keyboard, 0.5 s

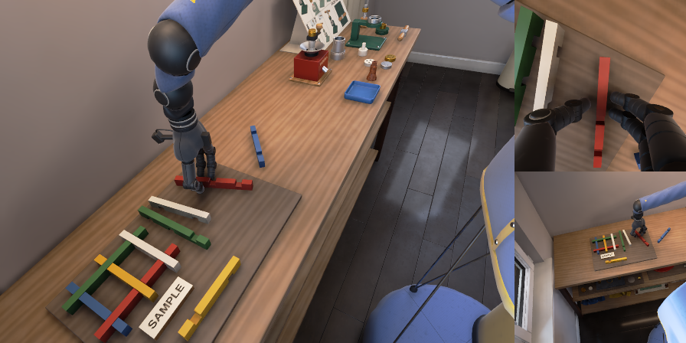R -196 551 530, -1 100 0, 16 0 99, 31, tips 0 -28 176, 15 26 178, -15 26 178. Camera 590, -7 71 70, 100 9 0

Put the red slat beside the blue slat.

> x14 thumb 0 7 0 index 0 -8 0 middle 0 -8 0
